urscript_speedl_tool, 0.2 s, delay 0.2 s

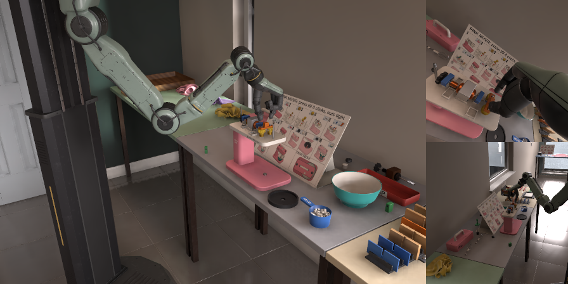R 186 479 1392, -3 100 2, 89 2 45, 14, tips 19 33 148, 21 80 150, 8 52 89, -13 49 79. Base. Camera 1549, -1 39 92, 100 3 0

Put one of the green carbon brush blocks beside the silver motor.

speedl(in_tool([0.197, 0.087, 0.016, 0.17, -0.01, -0.51]), a=5)
rq_move(209)
set_thumb([0.000, 0.000, 0.000])
set_index([0.000, 0.000, 0.000])
set_middle([0.000, 0.000, 0.000])
set_ring([0.000, 0.000, 0.000])
set_base([0.000, 0.000, 0.00])
